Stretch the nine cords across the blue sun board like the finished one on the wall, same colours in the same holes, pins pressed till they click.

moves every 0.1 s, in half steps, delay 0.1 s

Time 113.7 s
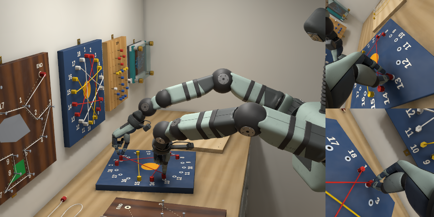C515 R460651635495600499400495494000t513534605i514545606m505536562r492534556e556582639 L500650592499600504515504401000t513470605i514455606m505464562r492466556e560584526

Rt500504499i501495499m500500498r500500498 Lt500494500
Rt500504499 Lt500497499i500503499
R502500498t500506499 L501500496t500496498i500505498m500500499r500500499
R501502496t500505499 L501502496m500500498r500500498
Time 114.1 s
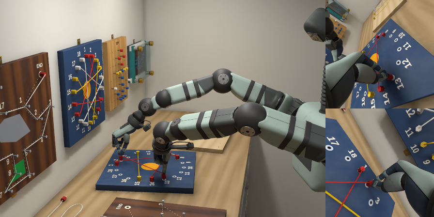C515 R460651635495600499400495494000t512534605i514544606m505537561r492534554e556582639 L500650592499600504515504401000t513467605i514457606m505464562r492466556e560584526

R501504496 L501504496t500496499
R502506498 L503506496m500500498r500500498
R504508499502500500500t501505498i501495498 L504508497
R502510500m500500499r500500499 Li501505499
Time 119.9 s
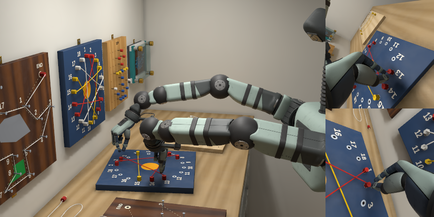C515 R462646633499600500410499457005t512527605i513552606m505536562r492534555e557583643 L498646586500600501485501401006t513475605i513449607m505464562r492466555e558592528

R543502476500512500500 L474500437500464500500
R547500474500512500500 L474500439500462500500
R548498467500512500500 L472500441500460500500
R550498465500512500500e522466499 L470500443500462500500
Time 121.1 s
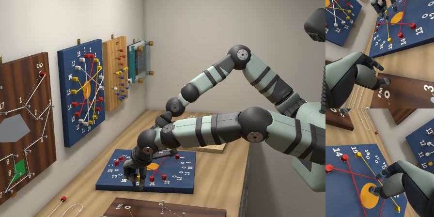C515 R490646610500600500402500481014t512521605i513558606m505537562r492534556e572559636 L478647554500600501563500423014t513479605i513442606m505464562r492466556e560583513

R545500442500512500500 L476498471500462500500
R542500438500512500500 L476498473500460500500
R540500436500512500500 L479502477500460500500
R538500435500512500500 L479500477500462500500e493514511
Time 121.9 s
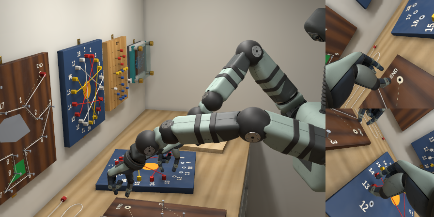C515 R506647583500600501400500498014t512521605i513558606m505537562r492534556e576554615 L468647544500600501595500469014t513479605i513442606m505463562r492466556e560585517

R524500438500510500500 L492498487500466500500
R520500449500508500500 L495500491500472500500
R513500464500506500500 L497498494500480500500
R509500479 L502498498498490500500
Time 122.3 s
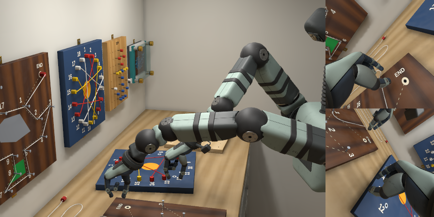C515 R510647571500600501400500505014t512521605i513558606m505537562r492534556e578555605 L466647541500600501600500491014t513479605i513442606m505464562r492466556e559586521

L502500500498496500500
R502498500
hold
hold
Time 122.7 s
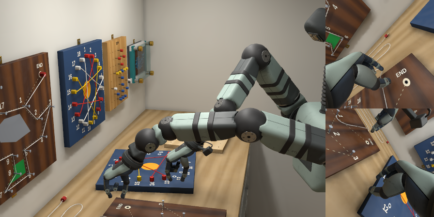C515 R511647569500600501400500505014t512521605i513558606m505537562r492534556e578555604 L465647541500600500600500494014t513479605i513442606m505464562r492466556e559587522

hold
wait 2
R503498504 L506498503
hold
hold
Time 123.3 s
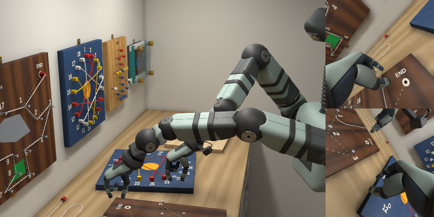C515 R511647569500600501400500505014t512521605i513558606m505537562r492534556e578555604 L466647541500600500600500494014t513479605i513442606m505464562r492466556e559586522

hold
B500499499
B498494490
R500500502 B494485473
B490476455
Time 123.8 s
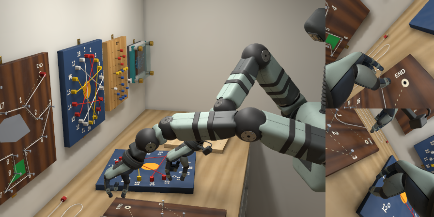C515 R511647572500600501400500507014t512521605i513558606m505537562r492534556e580555609 L465647545500600501600500492014t513479605i513442606m505464562r492466556e558586527

B488469442
B487466437
B487468441
B489473451
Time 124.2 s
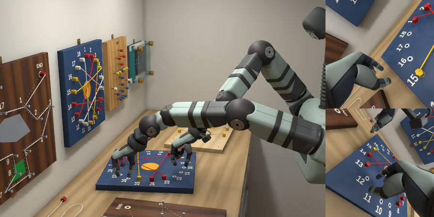C515 R518647609500600500403500524014t512521605i513558606m505537562r492534556e592555633 L469647590500600500597500476014t513479605i513442606m505464562r492466556e557586556

B493483468
B497492485
B499493487
B499485473
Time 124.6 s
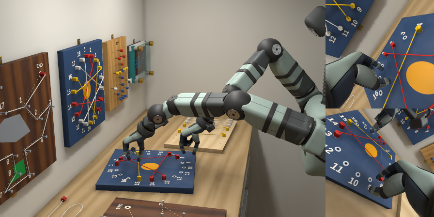C515 R524647626500600500405500532014t512521605i513558606m505537562r492534556e598555642 L473646611500600500595500468014t513479605i513442606m505464562r492466556e558586568

B498475455
B496467442
B496464437
B496465440
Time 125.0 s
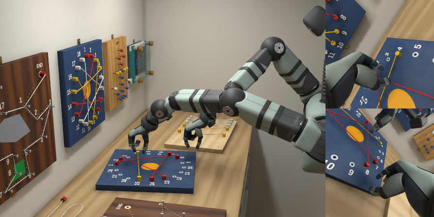C515 R533647654500600500410500545014t512521605i513558606m505537562r492534556e611555662 L481647646500600500589500455014t513479605i513442606m505464562r492466556e560586595

B497472451
B497481467
B499492484
B501493487
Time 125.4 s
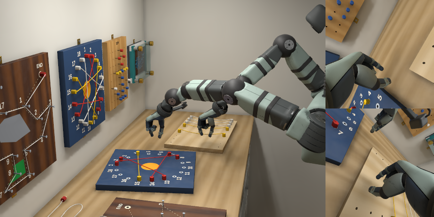C515 R546647679500600500417500556014t512521605i513558606m505537562r492534556e621555674 L493647677500600500583500444014t513479605i513442606m505464562r492466556e563586613

B503487474
B504476456
B505467442
B506463437
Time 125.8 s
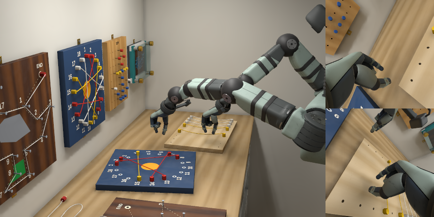C515 R553647694501600501422500563014t512521605i513558606m505537562r492534556e631555687 L500647697501600501578500437014t513479605i513442606m505464562r492466556e567586632

B505465440
B504472451
B503482466
B501493485
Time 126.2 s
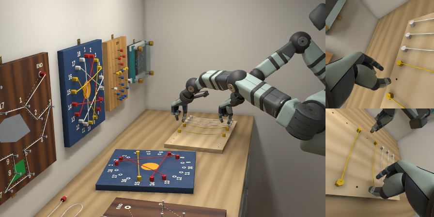C515 R574647725500600500433500575014t512521605i513558606m505537562r492534556e647555702 L523647737500600500566500425014t513479605i513442606m505464562r492466556e575586657

hold
hold
hold
hold
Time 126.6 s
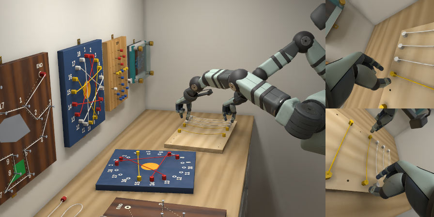C515 R575647725500600501434500575014t512521605i513558606m505537562r492534556e647555702 L523647738500600501565500424014t513479605i513442606m505464562r492466556e575586657

hold
hold
hold
hold
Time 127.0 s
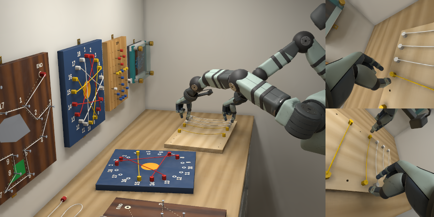C515 R575647726500600501434500576014t512521605i513558606m505537562r492534556e647555702 L524647738500600500565500424014t513479605i513442606m505464562r492466556e575586658

R498502498 L502502502
R496508499 L503508506500498500500
R494518497 L503518506
R494528497500498500500t500504500i500497500 L501524504t500496500i500503500
